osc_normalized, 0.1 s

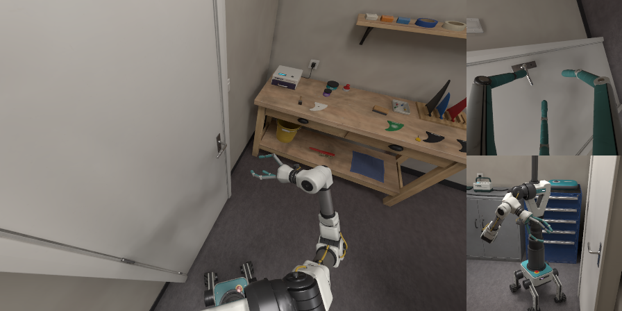R 575 -259 1070, 71 46 -54, -69 29 -66, 87, tips 0 -50 199, 43 25 199, -43 25 199. Base. Head -12 52. Camera 114 -25 1819, 60 -12 -79, -21 -98 0

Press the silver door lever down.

[0.059, 0.031, -0.028, 0.167, 0.116, -0.094, -0.01, 0.000, 0.000, 0.000, 0.000, 0.000, 0.000, 0.000, 0.000, 0.000, 0.000, 0.000, 0.000, 0.000, 0.000]
